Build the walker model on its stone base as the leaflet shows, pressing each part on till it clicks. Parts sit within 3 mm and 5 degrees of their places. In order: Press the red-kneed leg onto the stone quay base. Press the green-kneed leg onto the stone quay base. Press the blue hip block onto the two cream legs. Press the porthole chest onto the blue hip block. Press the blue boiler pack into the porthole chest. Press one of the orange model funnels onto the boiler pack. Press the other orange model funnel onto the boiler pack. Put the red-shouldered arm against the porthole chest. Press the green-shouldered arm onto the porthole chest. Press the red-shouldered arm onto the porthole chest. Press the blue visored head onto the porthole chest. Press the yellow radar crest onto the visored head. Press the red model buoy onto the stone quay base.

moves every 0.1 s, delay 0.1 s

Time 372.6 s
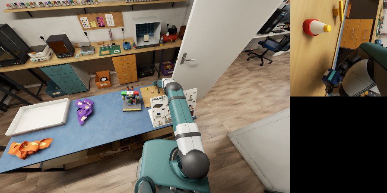C554 R542710447552573544422519560014t515526625i515566626m507544567e545607342 E507553

hold
hold
R499488500
R497475499
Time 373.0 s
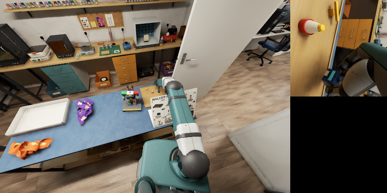C554 R543708447552573544422519560014t515525625i515565625m507544567e545605341 E507553

R493461497
R489455495500499500500
R483450493500498500500
R478449490500497500500
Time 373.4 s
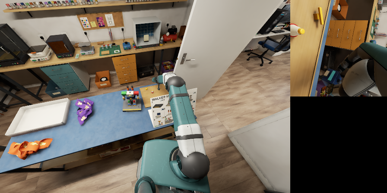C554 R540694446551573545421518559014t515525625i515565625m507544567e544593339 E507553

R473450487500496500500
R470453484500495500500
R467456482500495500500
R465459480500494500500
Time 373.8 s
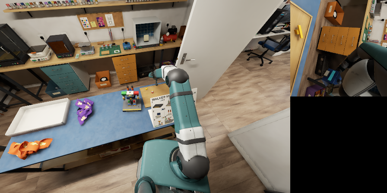C554 R529673441548573549418518554014t515525625i515565625m507544567e540576331 E507553

R463462477500494500500
R460465474500493500500
R459469472500493500500
R459472470499493500500
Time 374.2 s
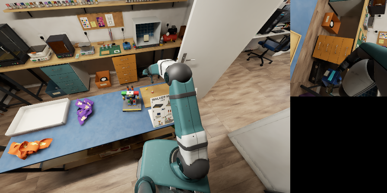C554 R514657432543573553413517547014t515525625i515565625m507544567e535563321 E507553

R459476467500492500500
R458479465500492500500
R458484462500491500500
R459488460500491500500
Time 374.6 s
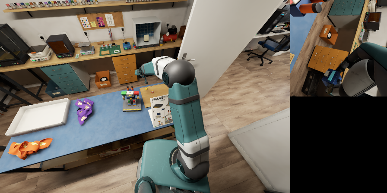C554 R497647418536573558408517536014t515525625i515565625m507544567e531553311 E507553

R460495457500491501500
R461501456500491501500
R465511457500491501500
R470519461500492500500
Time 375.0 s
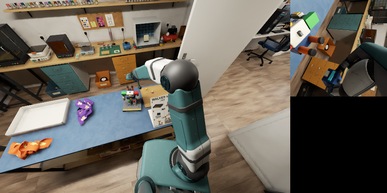C554 R480644401528572563404516524014t515525625i515565625m507544567e528547301 E507553

R477526469500494500500
R484529478500496500500
R491528488500498500500
R496523494500499500500
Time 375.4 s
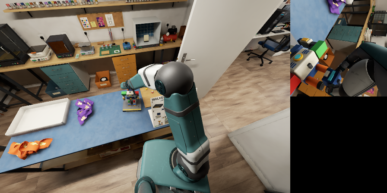C554 R471654388522572566402516515014t515525625i515565625m507544567e523548299 E507553

R498513497
hold
hold
R500500500
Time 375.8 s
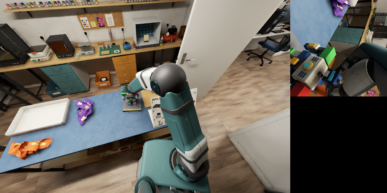C554 R469660387521572566402516514014t515525625i515565625m507544567e521550301 E507553

R500501500
R501504499
R502506497500499499500
R502506498
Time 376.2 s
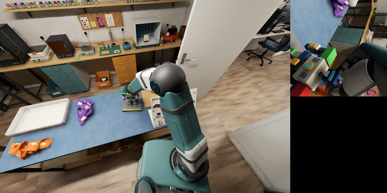C554 R469661386521572566402516514014t515525625i515565625m507544567e521551302 E507553

R501505499
R500503500
R500502500
R500502500
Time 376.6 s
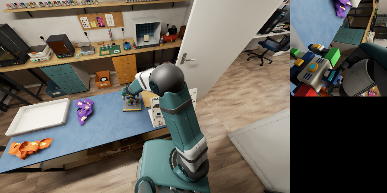C554 R470663386521572566402517513014t515525625i515565625m507544567e520551302 E507553

R500502500
R500502500
R500503500
hold
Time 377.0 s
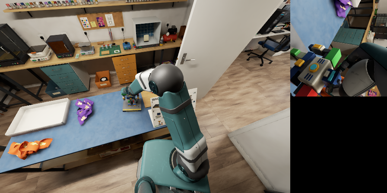C554 R470664386521572566402517513014t515525625i515565625m507544567e520552303 E507553

hold
hold
Rt501511498i501491498
Rt503525492i504477492
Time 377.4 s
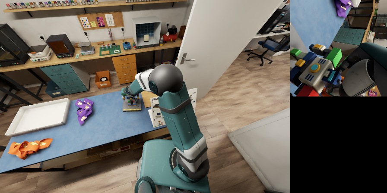C554 R470664386521572566402517513014t515525625i515565625m507544567e520552303 E507553

Rt505540482i507463481
Rt506546476i508457474m500501498
hold
Ri508456474m500501497
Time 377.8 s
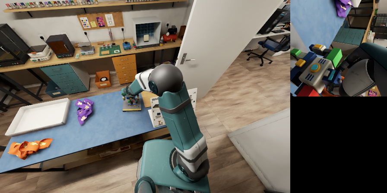C554 R470664386521572566402517513011t515528624i516565625m507544566e520552303 E507553

Rt505535485i506465483m500500499
Rt501512497i501487497m500500501
Rt500499500i500501500
Rt500497500i500503500
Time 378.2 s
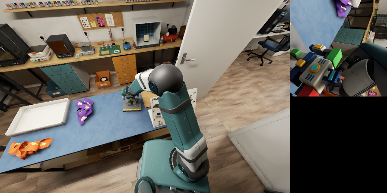C554 R470664386521572566402517513012t515527624i515565626m507544565e520552303 E507553

Rt501496500i501505500
R501501500t500488500i500513500m500500502
R501501500t501487500i500511500m500500506
Rt500492500i499507500
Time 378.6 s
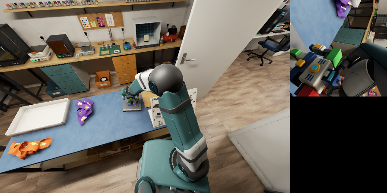C554 R470664386521572566402517513025t515520624i516574626m507544566e520552303 E507553

Rt500498500m500500505
Rm500499504
hold
Rt500501500
hold
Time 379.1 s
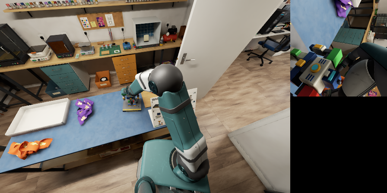C554 R470665386521572566402517513031t515515624i515578626m507543574e520552303 E507553

hold
Rt500505500i500494500
hold
Rt500505500i500494500
Rt500504500i500493500
Rt500504500i500493500
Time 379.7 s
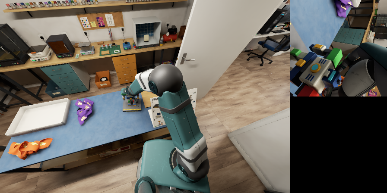C554 R470665386521572566402517513023t516520624i515572626m507543574e520552303 E507553

Rt500504500i500493500
Rt499504500i500493500
Rt499505500i500493500
Rt499501500i500497499
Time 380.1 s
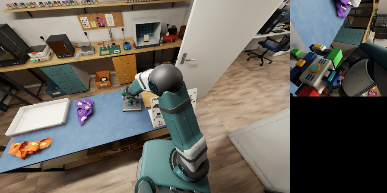C554 R470665386521572566402517513016t515524625i515565626m507543574e520552303 E507553

Rt501502499i501496498m500500499
Rm500500498
hold
Rt500502500
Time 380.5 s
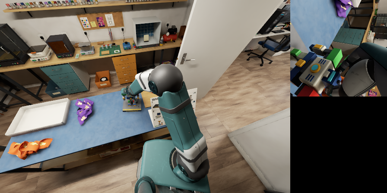C554 R470665386521572566402517513016t516523624i515565625m507543573e520552303 E507553

hold
hold
hold
hold
R501499500
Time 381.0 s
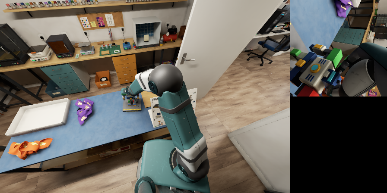C554 R470665386521572566402517513016t516523625i515565625m507543572e520552303 E507553

hold
hold
R501500499
hold
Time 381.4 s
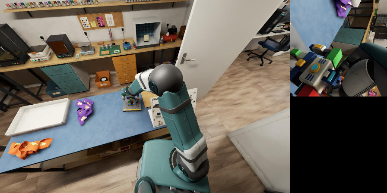C554 R470664386521572566402517513016t516523625i515565625m507543572e520552303 E507553

R501500500501500500500
R501500500504498500500
R501501499507496499500
R501501498509495499500
